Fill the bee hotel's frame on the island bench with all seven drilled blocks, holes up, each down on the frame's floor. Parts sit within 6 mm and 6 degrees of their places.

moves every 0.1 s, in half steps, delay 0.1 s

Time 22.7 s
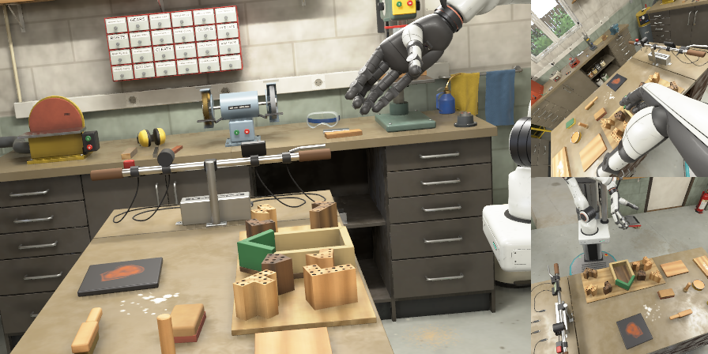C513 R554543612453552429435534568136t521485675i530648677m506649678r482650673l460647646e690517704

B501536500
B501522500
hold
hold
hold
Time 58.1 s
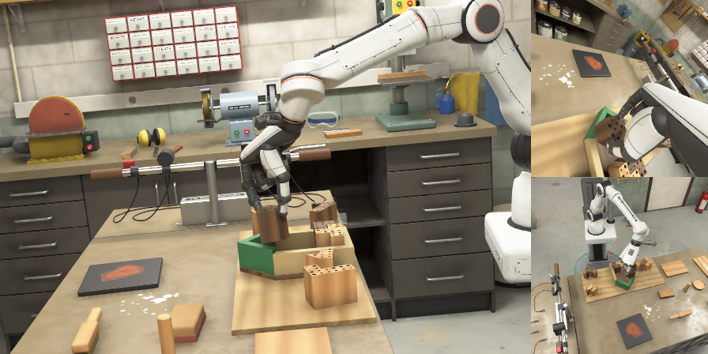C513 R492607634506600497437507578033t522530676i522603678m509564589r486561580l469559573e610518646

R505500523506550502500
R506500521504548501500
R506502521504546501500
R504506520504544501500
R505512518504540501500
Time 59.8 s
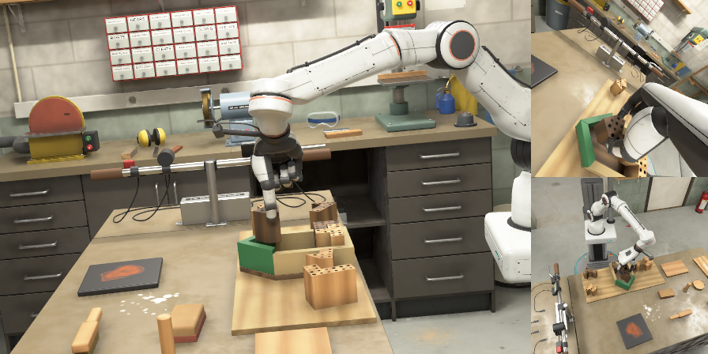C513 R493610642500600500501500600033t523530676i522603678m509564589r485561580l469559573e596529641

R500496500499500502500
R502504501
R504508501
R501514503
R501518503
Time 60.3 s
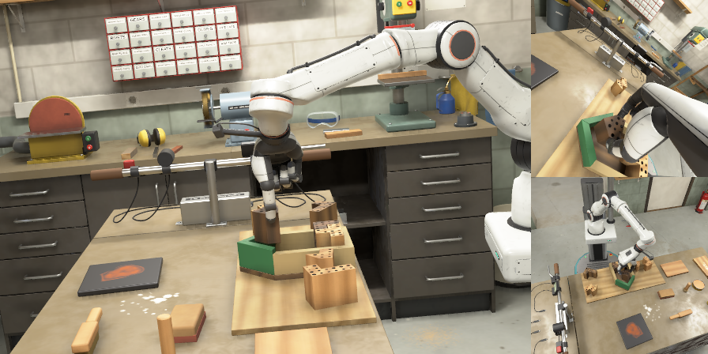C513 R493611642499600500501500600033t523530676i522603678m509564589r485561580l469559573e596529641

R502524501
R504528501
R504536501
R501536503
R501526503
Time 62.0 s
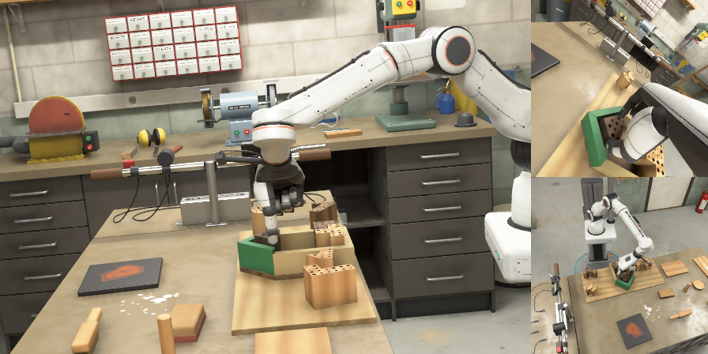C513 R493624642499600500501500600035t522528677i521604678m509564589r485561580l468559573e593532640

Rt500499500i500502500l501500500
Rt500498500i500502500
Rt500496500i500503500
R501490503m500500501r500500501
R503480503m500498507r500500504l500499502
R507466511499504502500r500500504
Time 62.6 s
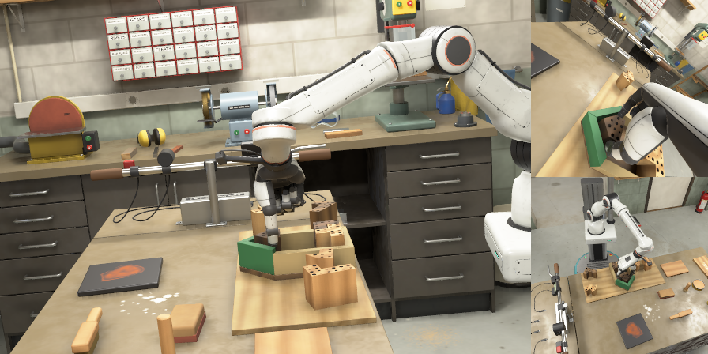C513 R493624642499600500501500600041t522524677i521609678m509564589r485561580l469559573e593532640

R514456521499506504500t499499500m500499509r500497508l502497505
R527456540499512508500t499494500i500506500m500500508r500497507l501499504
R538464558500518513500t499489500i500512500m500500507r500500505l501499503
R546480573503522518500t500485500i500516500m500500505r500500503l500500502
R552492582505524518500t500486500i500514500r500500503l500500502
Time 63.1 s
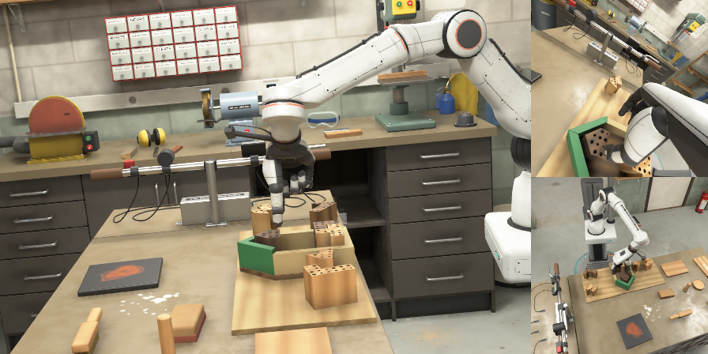C513 R498614652491600500512501599054t521515677i521618678m509562603r485559590l469557579e600525645

R554498582505526518500l501500502
R554498582505528518500r500499502l501500502
R552498582507526517500m500500501l501500502
R552500582508526515500r500499501l500500503
R554502582510528516500
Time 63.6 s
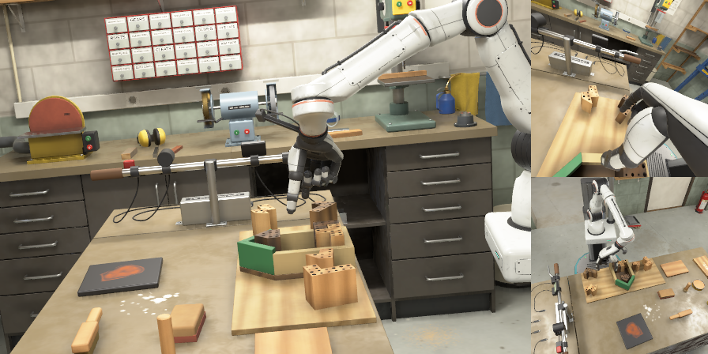C513 R511614674474596508535501594071t521504677i521629678m509562605r486557593l469556582e615515653

R552506580510526516500l501499502
R547514576510524516500l501499501
R544524573510524514500
R536528558510520509500
R525524540506514506500
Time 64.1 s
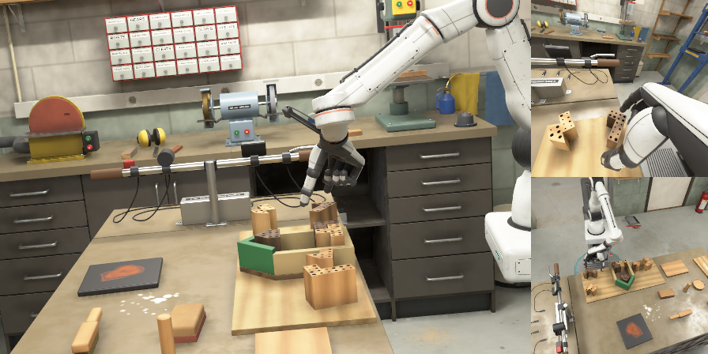C513 R524618695464590523555501584071t521504677i521629678m509562606r486557594l470555585e623511658

R513514519503508503500
R506504508
hold
hold
hold
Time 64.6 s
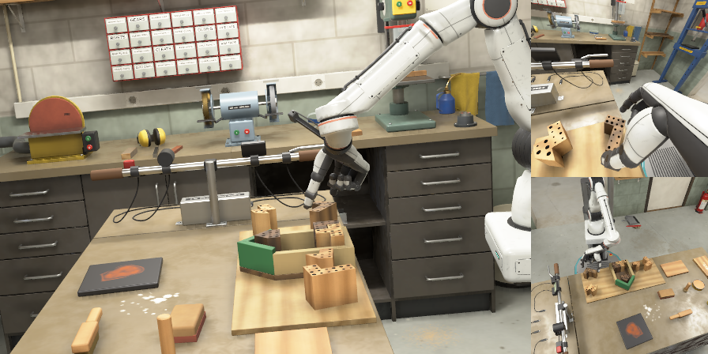C513 R526620699463589526559501581071t521504677i521629678m509562606r486557594l470555585e622511659

hold
R499506502502500501500
R499512502
R499520502
R502526501t500503500i500497500
R502524501t500509500i500492500
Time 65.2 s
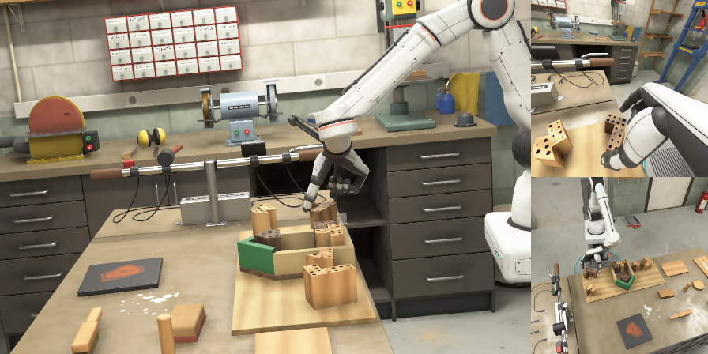C513 R525623699463589527559500581071t521504677i521629678m509562606r486557594l470555585e620512658

R502516501t500512500i500488500
Rt500512500i500489500
Rt500506500m500500499r500500499l500500499
Rt500518499i501482499m500500496r500501496l500501497
Rt502530497i503470497m500499495r500500496l501501496
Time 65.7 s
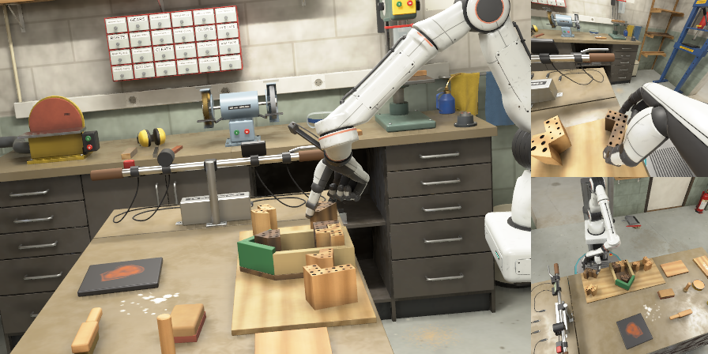C513 R525627699463589527559500581056t522513677i521619678m509562605r486557593l470555584e618513658

Rt502532496i503468496m500500495r500500496l501501496
Rt502535495i503466495m500500495r500500496l501501496
R502500501m500500496r500501496
Rm500500496r500501496l500501497
Rm500500496r500501496l500501497
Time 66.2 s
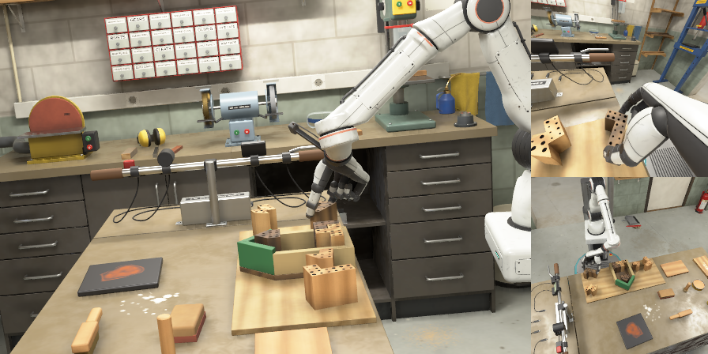C513 R525627699463589527559500581054t522515677i522618678m509562597r486557587l470557578e618513658

Rm500500496r500501496l500501497
Rm500500496r500501496l500501497
hold
R500494494500498500500m500501497r499502498l500501498
R498484480500494500500
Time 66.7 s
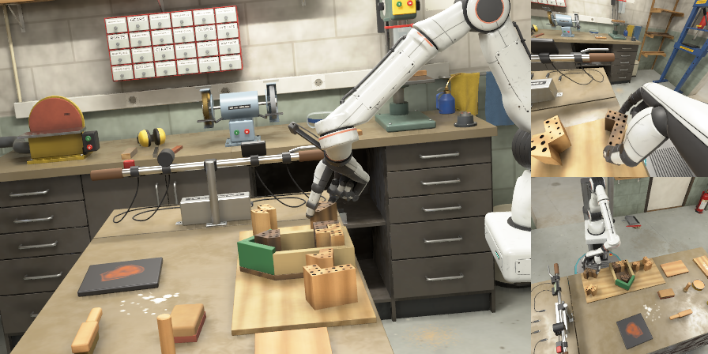C513 R525627699463589527559500581054t522515677i522618678m509562591r486559581l469559573e618513658

R491466462500486500500
R487446441500480500500
R485436428500476500500m500501500r500501499
R481432421500472500500
R480436418500472500500
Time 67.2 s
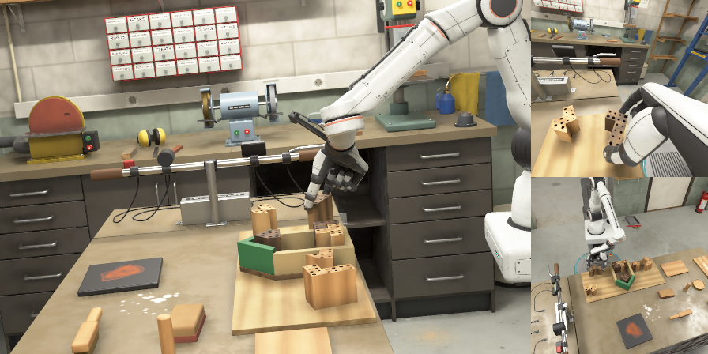C513 R522617687460589522547500588055t521515677i521618678m509563589r485560580l469560572e625510656

R479442416499472502500
R477456413497470501500
R478472411498468499500
R479486416500468500500
R480494418499470502500
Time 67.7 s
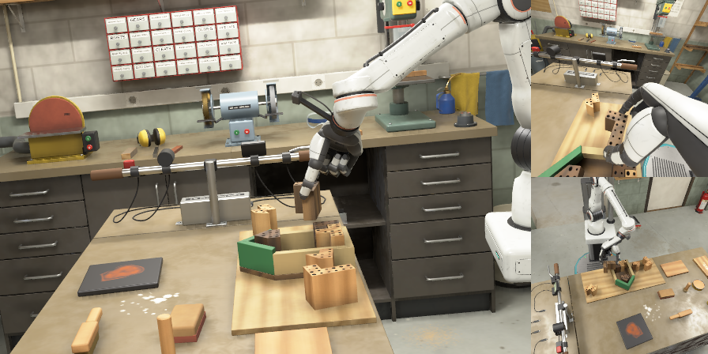C513 R516604662456589510521499598055t521515677i521618678m509564589r486561579l469560572e632508654

R483502434497476501500
R487508454497482501500
R493508475497488501500
hold
R502498501
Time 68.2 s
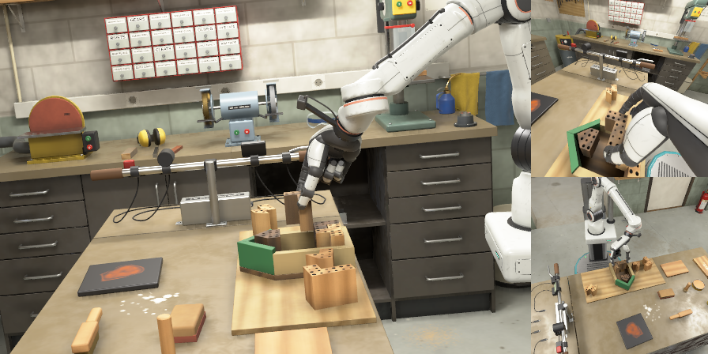C513 R511605646454589501502499600055t521515677i521618678m509564589r486561579l469560572e631509651

hold
hold
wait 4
R504500501
R504502501
R504506501
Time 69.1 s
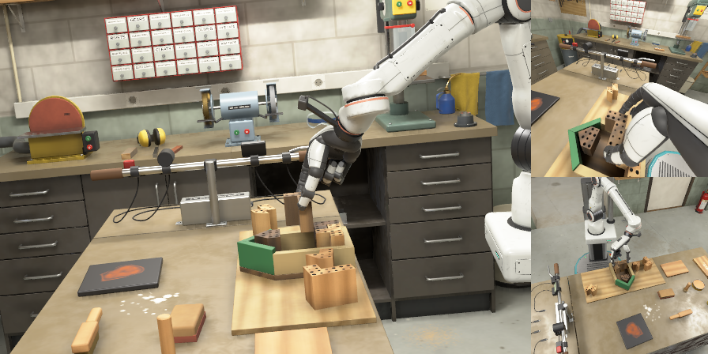C513 R511605645454589500501500600055t521515677i521618678m509564589r486561579l469560572e631509651

R504508501
R504514501
R504518499
R504520499
R504520499
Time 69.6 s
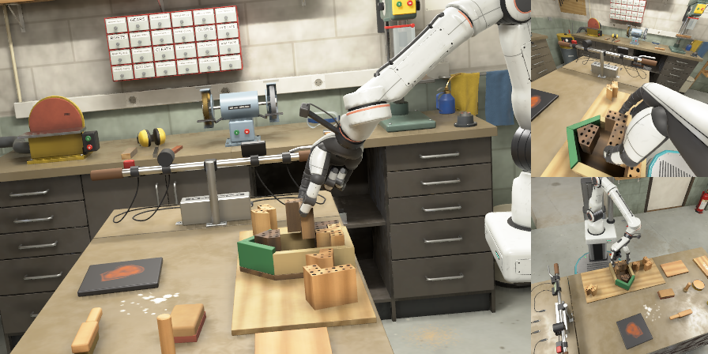C513 R512609645454589500501500600055t521515677i521618678m509564589r486561579l469560572e630509650

R504520501
R503522503
R501526504
R501530504
R503530503
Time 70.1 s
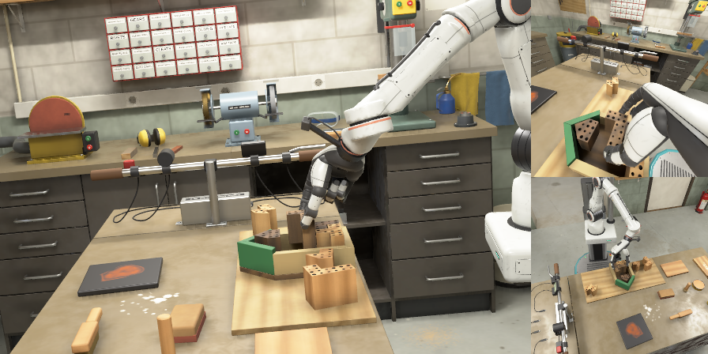C513 R512617645454589500501500600055t521515677i521618678m509564589r486561579l469560572e628510649

R503526503
R503520503
R501512503
R502506501
R502504501
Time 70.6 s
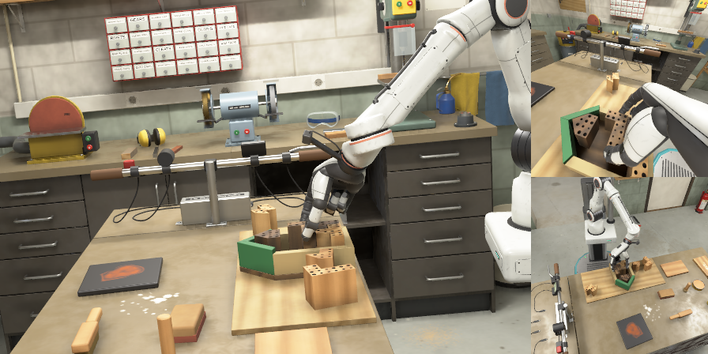C513 R512623645454589500501500600055t521515677i521618678m509564589r486561579l469560572e625511648

hold
hold
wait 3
R503500503t501518499i501482499
Rt499500500i500499500
Rt500499500i500501500
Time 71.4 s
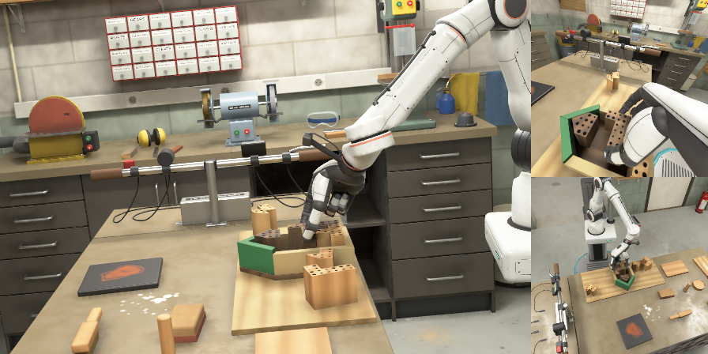C513 R512624645454589500501500600056t522514677i521618678m509564589r486561579l469560572e624511648

Rt500499500i500501500
R502500501t500499500i500502500
Rt500498500i500502500
Rt500495500i500505500m500499506r500498505l501497503
R501490503t500496500i500504500m500498510l500498504
R502478501t500498500i500502500m500498511r500496506l501497508
R505464491500502500500m500500508r500499508l501499505
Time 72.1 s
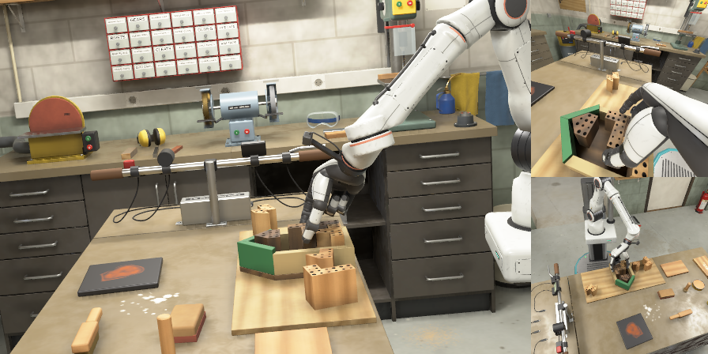C513 R512623645454589501501500600064t521508677i521625678m509562597r486559584l469557576e624511648

R508456473500504500500t500501500m500500506r500499509l501499508
R514460450500504500500t500507500i500494500
R519472428500506500500t500512500i500489500
R523488415501508503500t500511500i500489500
R523500409501508503500t500501500i500498500l501500500
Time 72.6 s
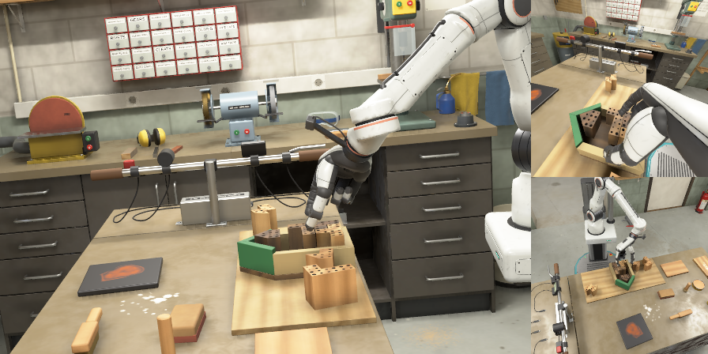C513 R515614633454589503506500600051t521517677i521617678m509561605r486557594l469556585e627511646

R522514411499508502500t500510499i501490499m500500498r500500498l501500498
R522526412497508501500t500501500i500496500m500500501r500501500l501500500
R517530432i500499500r500500501
R513526454500502500500t500499500i500502500r500500501l500500501
R508514475
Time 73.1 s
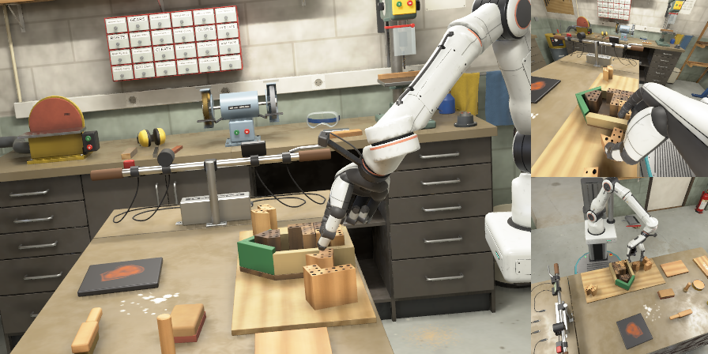C513 R520619611453588507513499599044t521521677i521611678m509561606r486557594l470556585e621516634

R504506493498500499500t500501500
hold
R501498503
hold
hold
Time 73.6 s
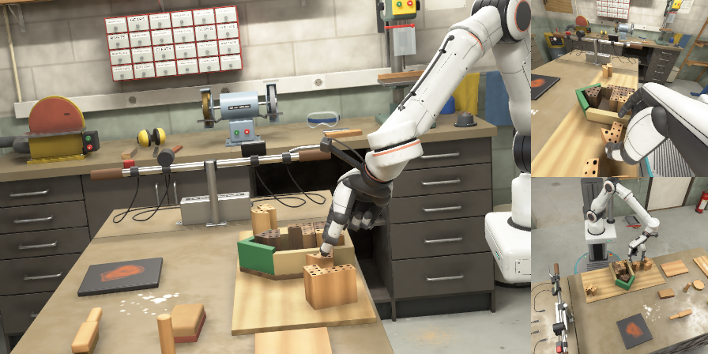C513 R521620609453588507513500599043t521522677i522611678m509561606r486557594l470556585e620517631

hold
R502500501
R504504501
R504508499
R502510501
R502510501
R501510503
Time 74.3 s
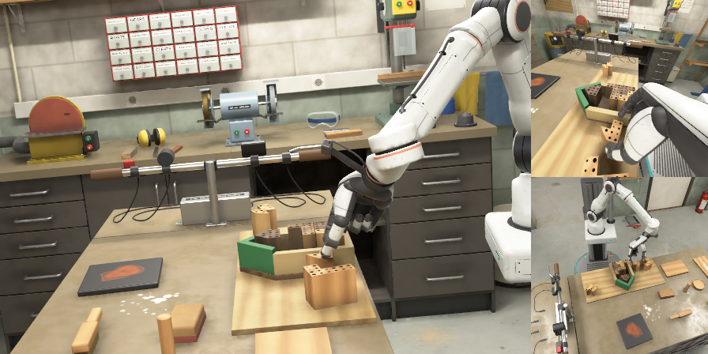C513 R521622608453588506513500599043t521522677i522611678m509561606r486557594l470556585e619518631

R503510503
R503510503
R502510501
R502510501
R501508503
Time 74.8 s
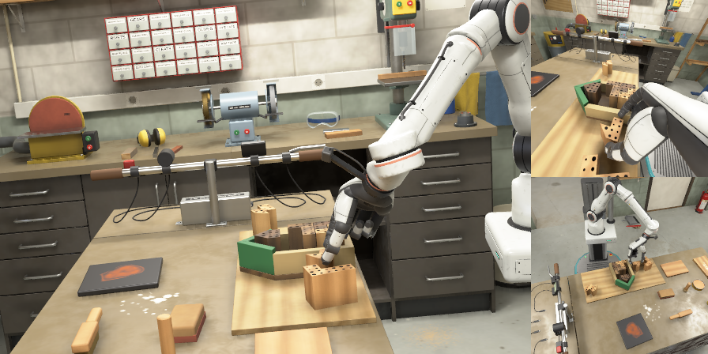C513 R521625608453588507513500599043t521522677i522611678m509561606r486557594l470556585e618519630

R501506503
hold
hold
hold
Rt500505500i500497500
Rt500510500i500491500
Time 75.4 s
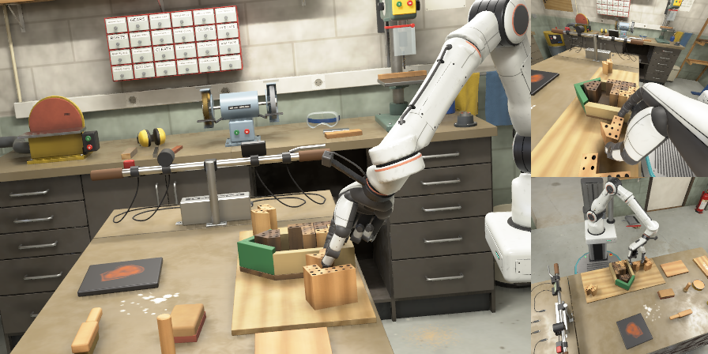C513 R521627608453588506513500599043t521522677i522610678m509561606r486557594l470556585e618519629

Rt500502500i500499500
Rt501509499i501492499m500500497r500500498l500500498
Rt501519496i502481496m500499495r500500496l501500496
Rt502533492i503468493r500500496
Rm500500495r500500496l501501496
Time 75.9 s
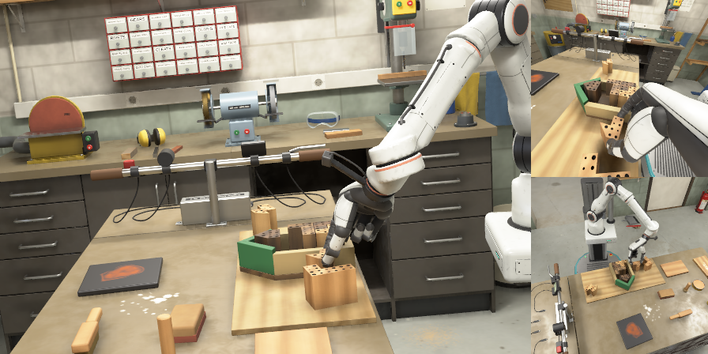C513 R521627608453588506513500599031t521530676i522605677m509561602r486557591l470556582e618519629

Rt503532492i504468492m500500495r500500496l501501496
Ri504469492m500500495r500501496
Rm500500496r500501496l500501497
Rm500500496r500501496l500501497
R501494503m500500496r499501496l500501497
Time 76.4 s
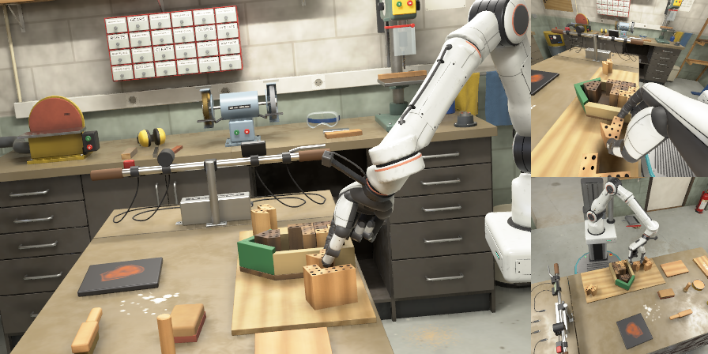C513 R521627608453588506513500599031t521530676i521604678m509561595r486558585l470557577e618519629

R501484503m500501497r499501497l500501497
R501468503
R498450506m500502498r500502498l500501498
R491436514499498502500
R479426533499496502500
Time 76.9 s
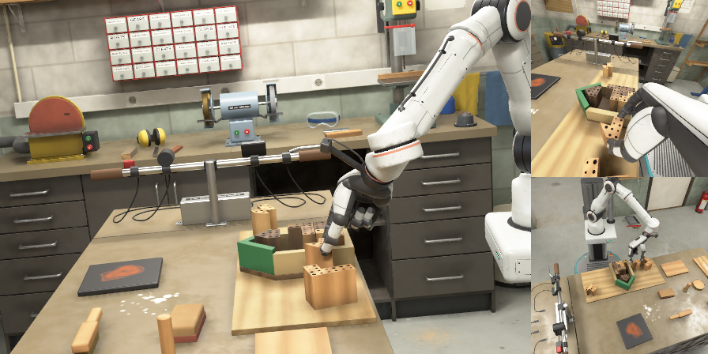C513 R520619609453588506513500599032t521530676i521604678m509563590r486559580l469559573e620517631

R467428552500494500500m500501499r499502499
R455440568500492500500
R450456572500490500500
R452476573501492503500
R457492564501492503500
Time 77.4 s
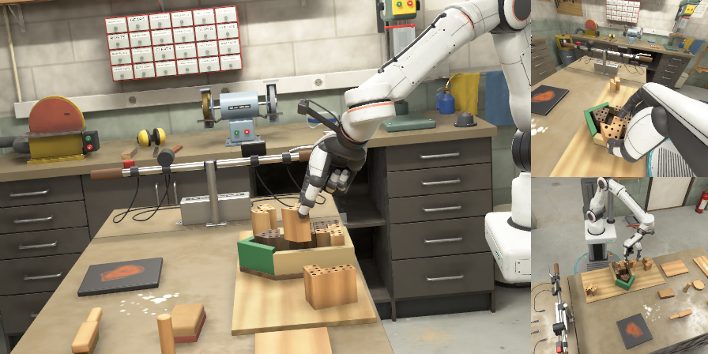C513 R509604625453588502505500600032t521530676i521604678m509564589r485561579l469559572e624513641

R468504549
R481506532501496503500
R493504515
R501500504
hold
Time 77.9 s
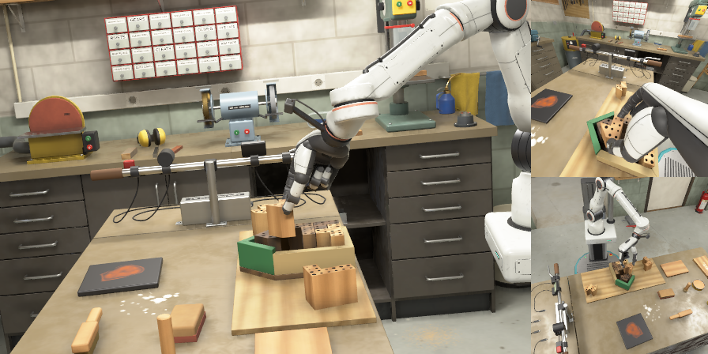C513 R503604634452588500501500600032t521530676i521604678m509564589r485561579l469559572e623512645

hold
hold
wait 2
R501500503
R499504502
R499506502
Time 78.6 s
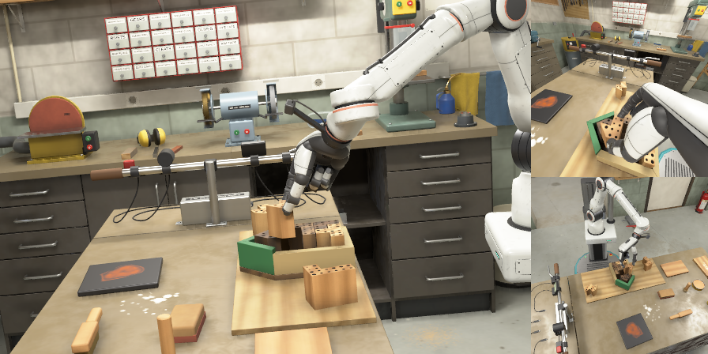C513 R502605634452588501501500600032t521530676i521604678m509564589r485561579l469559572e623512645

R501510503
R501514503
R499518504
R501520504
R503520505500498500500
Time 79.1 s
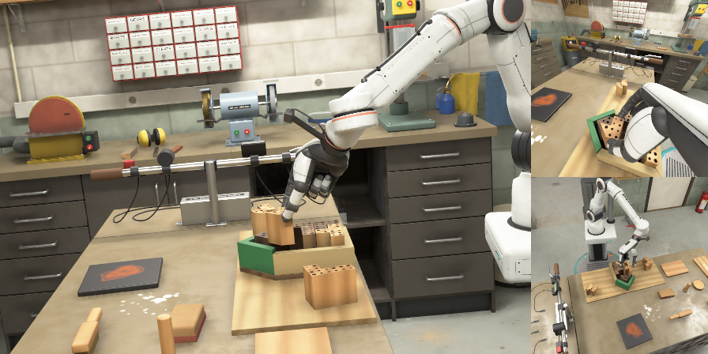C513 R502609634452588501501500600032t521530676i521604678m509564589r485561579l469559572e621513644

R503520505
R503520503
R504526501
R502530501
R499530502
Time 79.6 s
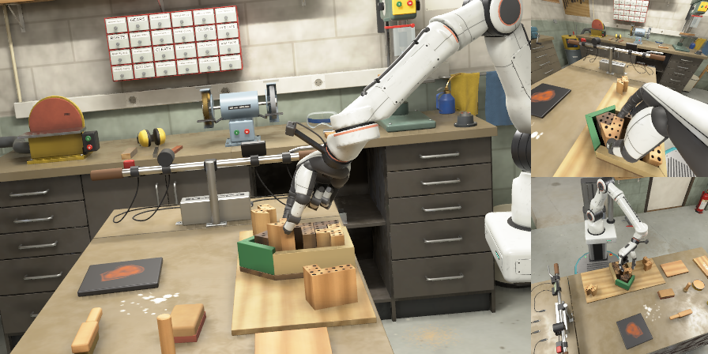C513 R502616634452588501500499600032t521530676i521604678m509564589r485561579l469559572e619514643

R499528502
R497518503
R494508500
R492502499
R492504499
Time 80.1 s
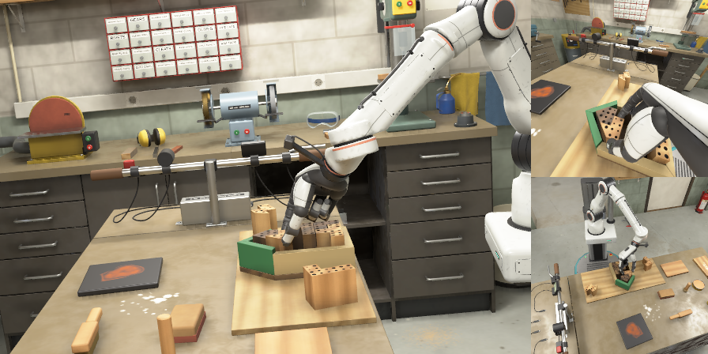C513 R500622634452588501500499600032t521530676i521604678m509564589r485561579l469559572e616516641

R493504502
R496504501500502500500
hold
R500500500
R501498503
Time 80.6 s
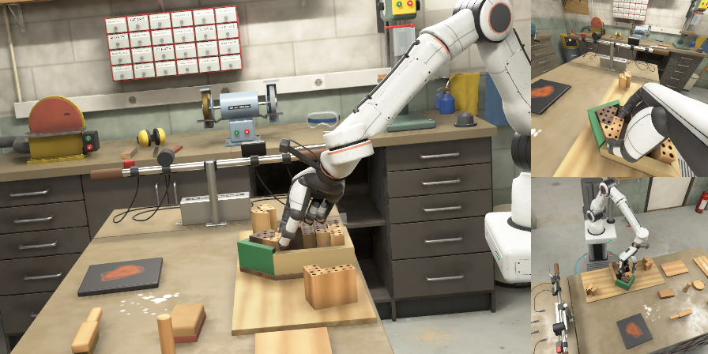C513 R499624634452588501501499600032t521530676i521604678m509564589r485561579l469559572e613518640

Rt502532492
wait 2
R502498501t501516497i502484497
R502500501t501500500i500499500
Rt500499500i500501500
Rt500499500i500501500
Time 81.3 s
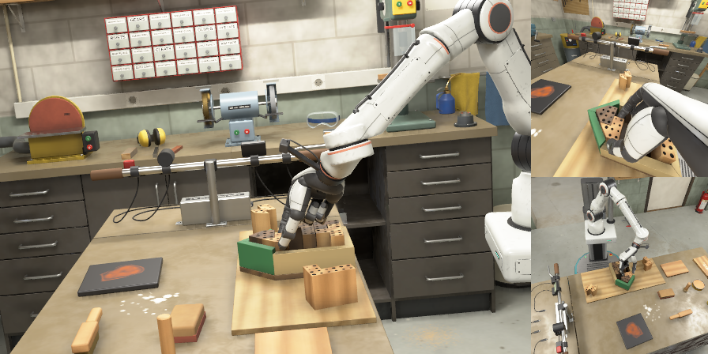C513 R499624634452588501501499600034t521529676i521604678m509564589r485561579l469559572e613518640

Rt500499500i500501500
Rt500498500i500502500
Rt500495500i500504500m500498506r500498505l501498504
R503490503m500499508l500498504
R504478501t500499500i501500500m500500508r500497509l501497508
R506464489499498502500t500495500i500504500m500500509r500499506l500499505
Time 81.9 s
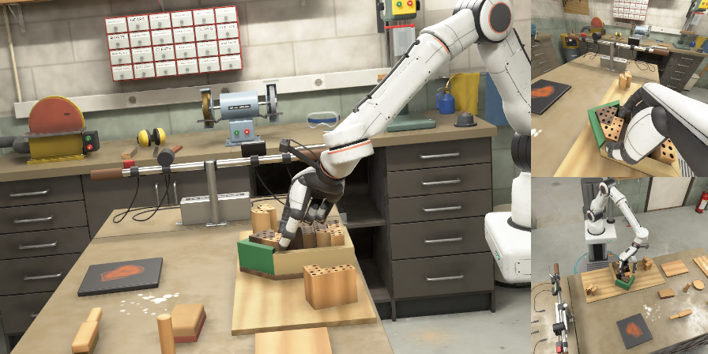C513 R499623634452588501501499600042t521523677i521610678m509563596r485559584l469557576e613517641

R508456473500496500500i500504500m500499507r500500505l501500504
R516460450500492500500t500496500i500504500m500499506r500500503l501500502
R522472431498490499500r500500503l501500502
R527484416498488499500l500500502
R527492410500486500500r500499502l501500502
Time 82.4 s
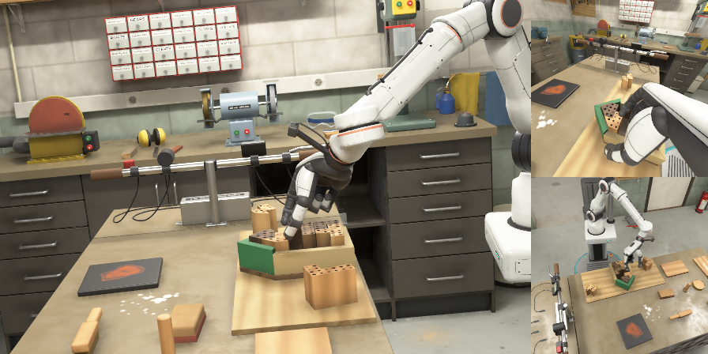C513 R502614621452588498495500600047t521519677i521614678m509562605r486558592l469556582e618515640

R528500406500486500500
R527502408499486497500l501499501
R527512410499486497500
R524524417498486499500
R519528435498488499500
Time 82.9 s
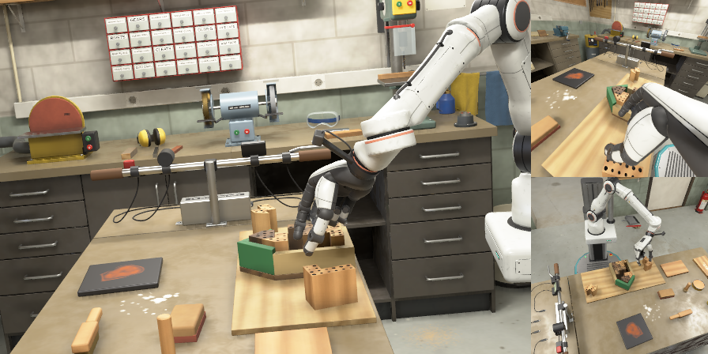C513 R509616595454588493483499598048t521519677i521614678m509562605r486557594l470555584e620517632

R515524454498492499500
R508514475
hold
R502498501498498499500
hold
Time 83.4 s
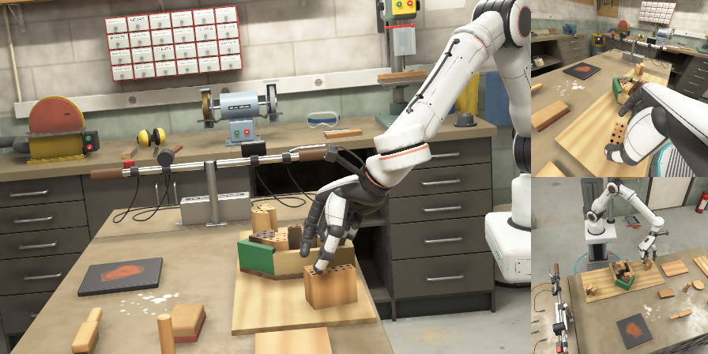C513 R511620586454588490478500598048t521519677i521614678m509562605r486557594l470555584e619520626

hold
hold
R503504503
R505510504
R505520504
R504524501t500503500i500497500
